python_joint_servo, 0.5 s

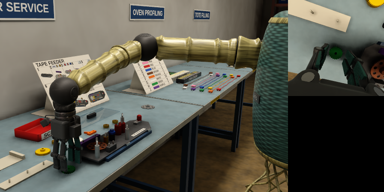R joints 92 13 77 79 95 78 -87, 815 108 35, 0 0 -100, -47 -89 0, 53. Torso joints 622. Base. Camera 550 985 488, 3 -97 -25, -100 -3 2
arm.servo_j([1.614, 0.225, 1.337, 1.377, 1.658, 1.361, -1.520])
arm.gripper.move(0.053)
torso.move(0.622)
base.move(0.000, 0.000, 0.000)

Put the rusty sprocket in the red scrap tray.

arm.servo_j([1.689, 0.306, 1.381, 1.483, 1.700, 1.429, -1.501])
